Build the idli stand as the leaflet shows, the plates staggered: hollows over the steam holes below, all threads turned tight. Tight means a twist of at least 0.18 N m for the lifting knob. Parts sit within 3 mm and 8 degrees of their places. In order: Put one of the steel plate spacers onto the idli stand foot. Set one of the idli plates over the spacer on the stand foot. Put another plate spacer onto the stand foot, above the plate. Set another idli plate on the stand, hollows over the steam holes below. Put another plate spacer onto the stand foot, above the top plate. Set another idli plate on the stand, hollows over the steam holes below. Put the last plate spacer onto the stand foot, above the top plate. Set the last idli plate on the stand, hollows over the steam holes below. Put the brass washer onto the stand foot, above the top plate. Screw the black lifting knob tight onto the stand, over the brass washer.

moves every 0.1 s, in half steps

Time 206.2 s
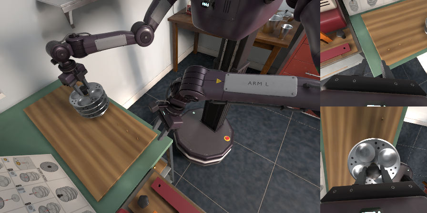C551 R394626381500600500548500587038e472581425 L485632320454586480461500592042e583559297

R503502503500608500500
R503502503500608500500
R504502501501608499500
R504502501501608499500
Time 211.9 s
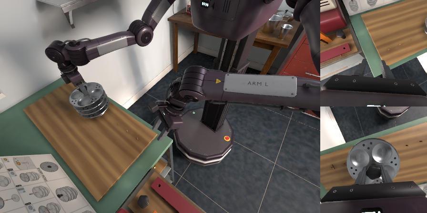C551 R394626381499600500564500423038e471579423 L484632320454586480461500592042e583559297

R506502503500500500509
hold
hold
R501498501500492500500
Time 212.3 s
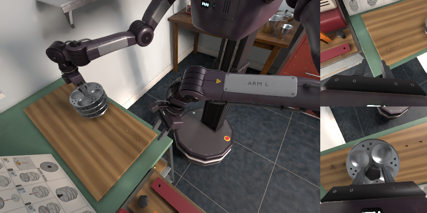C551 R394626381500600500564500423047e471579423 L485632320454586480461500592042e583559297

R501498501500454500500
R501496501500412500500
R503498503500396500500
R503498503500394500500
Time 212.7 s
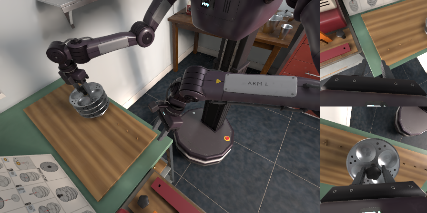C551 R394626381500600500598500479047e472581425 L485632320454586480461500592042e583559297

R503498503500394500500
R503498503500392500500
R504498501500392500500
R503498500500394500500
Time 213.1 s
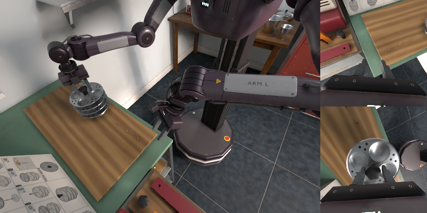C551 R394626381500600500581500558047e473582426 L485632320454586480461500592042e583559297

R501496501499394499500
R501496501499394499500
R503498503499394501500
R503498503499394501500
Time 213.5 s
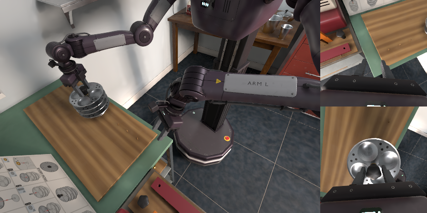C551 R394626381500600500522500598047e471580425 L484632320454586480461500592042e583559297

R501496501500394500500e483482498
R503496500500400500500
R504498501500438500500
hold
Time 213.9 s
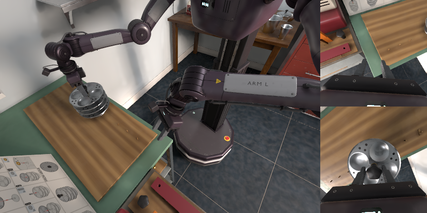C551 R394626381500600500455500589047e469578425 L484632320454586480461500592042e583559297

hold
R503498503500500500482
hold
hold
hold
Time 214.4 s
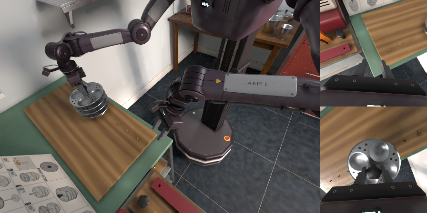C551 R394626381500600500455500589039e469578425 L484632320454586480461500592042e583559297

hold
hold
R503498500500506500500
R503500500500536500500
R503500500500568500500
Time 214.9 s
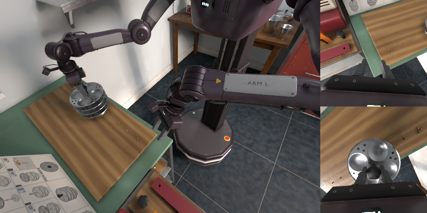C551 R394626381500600500466500594038e469578425 L485632320454586480461500592042e583559297

R503502500500582500500
R503504500500584500500
R503506500500584500500
R504506501500584500500
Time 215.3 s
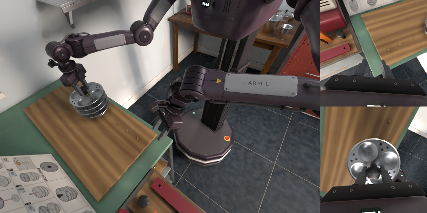C551 R394626381500600500529500596038e471580425 L485632320454586480461500592042e583559297

R504508501500584500500
R504510501500584500500
R504510501500584500500
R504512501500582500500
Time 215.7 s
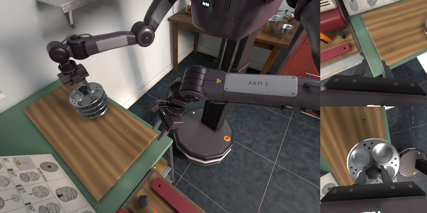C551 R394626381500600500576500566038e472581425 L485632320454586480461500592042e583559297

R504512501500576500500
R504512501500568500500
R504512501500566500500
R504512501500566500500
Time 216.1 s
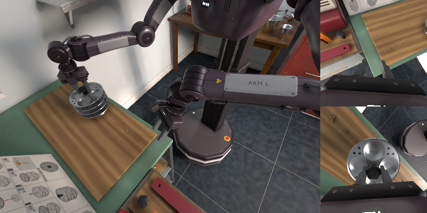C551 R394626381500600500600500510038e472581425 L485632320454586480461500592042e583559297

R504512501500568500500
R504512501500564500500
R506512503501540499500
R504512504
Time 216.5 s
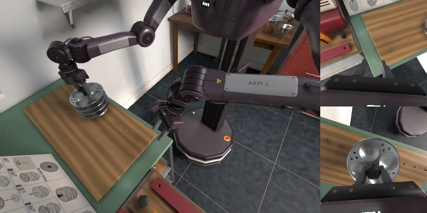C551 R394626380499600500595501469038e472581425 L485632320454586480461500592042e583559297

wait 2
R502506504
R502500504499502499532
hold
R504498504
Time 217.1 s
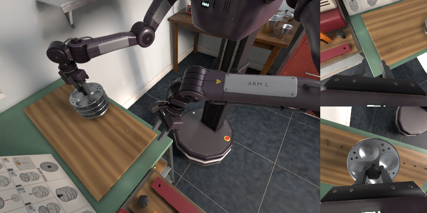C551 R394626380499600500595500468038e472581425 L485632320454586480461500592042e583559297

hold
hold
hold
R501496501
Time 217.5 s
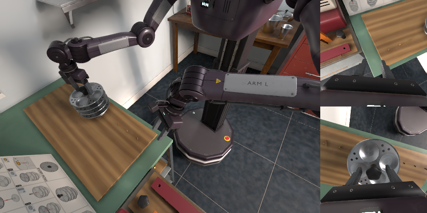C551 R394626381500600500595500468070e473581425 L484632320454586480461500592042e583559297

R501484501
R503470503
R503454506500500503500
R502446513497500506500
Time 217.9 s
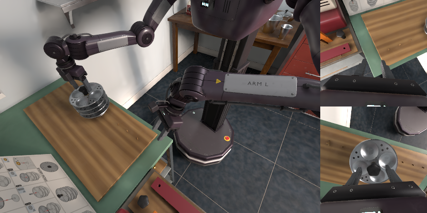C551 R394620381499600500595501468070e472581426 L484632320454586480461500592042e583559297

R499458531492500512500
R497472548488500519500
R496478555487500523500
R496478555486500525500
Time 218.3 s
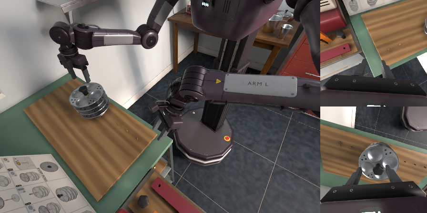C551 R393613388488599493594509467070e477588433 L485632320454586480461500592042e583559297

R496478555484500523500
R497478554486500522500
R497478551488500522500
R497480548488500522500
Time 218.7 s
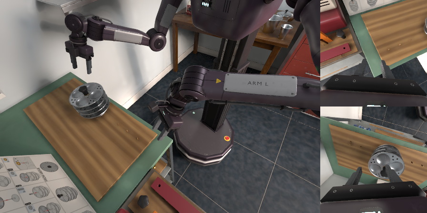C551 R392608402468593481591524465070e487596438 L485632320454586480461500592042e583559297

R498484538490500518500
R499488528495500512500
R501494514497500506500
R502498504
